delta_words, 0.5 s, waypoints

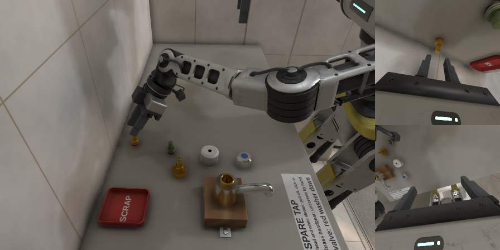R 146 203 711, 0 100 0, 12 0 99, 110. L -149 456 534, -55 82 -18, 32 0 -95, 32. Base. Camera 526, 0 64 76, 100 0 0

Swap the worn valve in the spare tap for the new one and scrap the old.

R left 1 down 1 L left 4 away 2 tipaway 0 B500500500
